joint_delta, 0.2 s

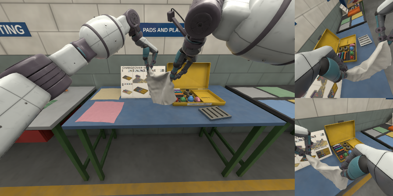R joints 144 47 -83 115 74 -95 122, 737 -127 1168, 25 40 -88, 69 -71 -13, 0, tips 18 52 153, 30 64 155, 6 61 153. L joints 132 17 -66 58 95 -86 -18, 900 -10 1168, -6 5 -100, -47 88 7, 0, tips 20 -52 153, 34 -61 155, 7 -61 155. Torso joints 325. Base. Camera 257 0 1301, 88 0 -48, 0 -100 0

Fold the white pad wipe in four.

R479512525493490534425501t506528488i499478490m501493497 L501543494553492516581500t504473489i494518492m500509495 B500500500
